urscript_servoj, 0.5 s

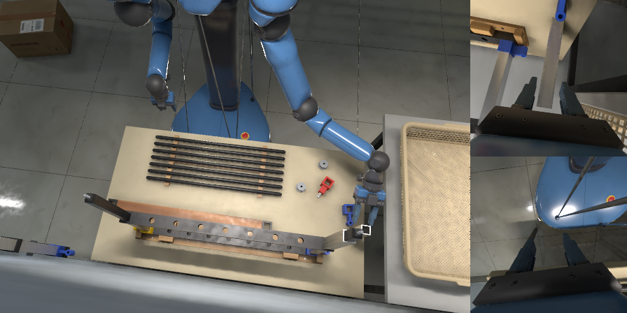R joints -5 -47 135 0 -91 0, 140 -210 632, -7 0 -100, -8 100 1, 54. L joints 54 28 74 45 -71 -58, 572 629 781, 82 -3 -58, 3 100 0, 46. Torso joints 515. Base. Camera 820 217 2010, -33 -6 -94, -13 99 -2
servoj([-0.0801, -0.8221, 2.3498, 0.0051, -1.5945, -0.0018]) # right
rq_move(109) # right
servoj([0.9341, 0.4920, 1.2979, 0.7928, -1.2373, -1.0131]) # left
rq_move(129) # left
set_torso([0.515])
set_base([0.000, 0.000, 0.0000])

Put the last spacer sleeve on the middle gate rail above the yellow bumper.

servoj([-0.0790, -0.8221, 2.3497, 0.0052, -1.5945, -0.0029]) # right
servoj([0.8981, 0.5364, 1.1007, 0.8322, -1.1064, -1.1200]) # left
set_base([0.000, 0.000, 0.0001])
